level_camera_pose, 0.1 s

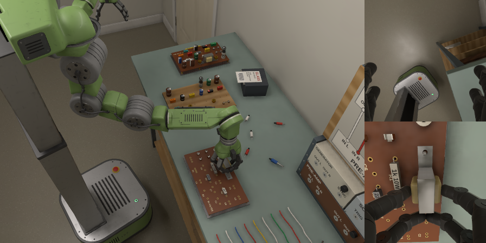R 165 1065 644, 6 99 -14, 95 -1 32, 35, tips 18 -24 146, 18 27 147, -18 8 141, -18 -7 141. L -367 934 1464, 0 100 0, 100 0 -2, 126, tips 18 74 147, 18 -74 147, -18 -74 147, -18 74 147. Base. Camera 1124, -1 77 63, 100 1 0
R541766411506599486595499532035t500500500i500500500m500500500r500500500 L408733616500600500600500498126t500500500i500500500m500500500r500500500 B500500500

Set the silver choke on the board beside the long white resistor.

R541767411506599486595499532038t500498500i500501500m500502500r500498500
